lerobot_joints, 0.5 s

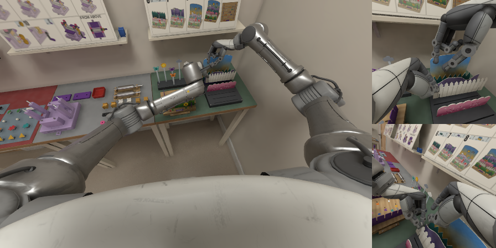R joints 48 49 -31 90 85 -58 -4, 743 -215 196, 0 35 -94, 74 63 23, 4, tips 16 36 134, 17 65 135, 7 47 80, -11 43 71. L joints 54 6 -59 76 7 -56 102, 728 -200 124, 18 -60 -78, -98 -17 -10, 0, tips 18 -47 133, 18 -58 135, 7 -48 68, -11 -46 61. Torso joints 758. Base. Camera 124 -10 620, 50 -5 -86, -11 -99 0
{"right_j1.pos": 48.1, "right_j2.pos": 49.4, "right_j3.pos": -31.4, "right_j4.pos": 90.2, "right_j5.pos": 85.0, "right_j6.pos": -58.2, "right_j7.pos": -3.6, "right_grip.pos": 4, "right_thumb_x.pos": 16.2, "right_thumb_y.pos": 36.1, "right_thumb_z.pos": 134.0, "right_index_x.pos": 17.2, "right_index_y.pos": 65.3, "right_index_z.pos": 135.4, "right_middle_x.pos": 7.0, "right_middle_y.pos": 47.1, "right_middle_z.pos": 79.7, "right_ring_x.pos": -10.6, "right_ring_y.pos": 43.2, "right_ring_z.pos": 71.2, "left_j1.pos": 54.2, "left_j2.pos": 5.8, "left_j3.pos": -59.0, "left_j4.pos": 76.5, "left_j5.pos": 7.3, "left_j6.pos": -56.5, "left_j7.pos": 102.3, "left_grip.pos": 0, "left_thumb_x.pos": 18.0, "left_thumb_y.pos": -47.0, "left_thumb_z.pos": 133.4, "left_index_x.pos": 17.9, "left_index_y.pos": -57.9, "left_index_z.pos": 135.3, "left_middle_x.pos": 6.8, "left_middle_y.pos": -48.3, "left_middle_z.pos": 68.1, "left_ring_x.pos": -10.8, "left_ring_y.pos": -46.1, "left_ring_z.pos": 60.7, "t1.pos": 757.8, "forward.pos": 0.0, "left.pos": 0.0, "turn_left.pos": 0.0}

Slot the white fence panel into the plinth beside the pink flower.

{"right_j1.pos": 48.1, "right_j2.pos": 49.4, "right_j3.pos": -31.4, "right_j4.pos": 90.1, "right_j5.pos": 85.0, "right_j6.pos": -58.2, "right_j7.pos": -3.7, "right_grip.pos": 4, "right_thumb_x.pos": 16.0, "right_thumb_y.pos": 35.7, "right_thumb_z.pos": 133.6, "right_index_x.pos": 17.2, "right_index_y.pos": 65.2, "right_index_z.pos": 135.4, "right_middle_x.pos": 6.9, "right_middle_y.pos": 47.3, "right_middle_z.pos": 79.5, "right_ring_x.pos": -10.6, "right_ring_y.pos": 43.2, "right_ring_z.pos": 71.3, "left_j1.pos": 48.6, "left_j2.pos": 19.0, "left_j3.pos": -55.8, "left_j4.pos": 100.3, "left_j5.pos": 10.5, "left_j6.pos": -66.9, "left_j7.pos": 100.0, "left_grip.pos": 0, "left_thumb_x.pos": 23.0, "left_thumb_y.pos": -86.9, "left_thumb_z.pos": 109.4, "left_index_x.pos": 27.0, "left_index_y.pos": -16.1, "left_index_z.pos": 107.4, "left_middle_x.pos": 6.8, "left_middle_y.pos": -48.3, "left_middle_z.pos": 67.9, "left_ring_x.pos": -10.7, "left_ring_y.pos": -46.0, "left_ring_z.pos": 60.8, "t1.pos": 758.0, "forward.pos": 0.0, "left.pos": 0.0, "turn_left.pos": 0.0}
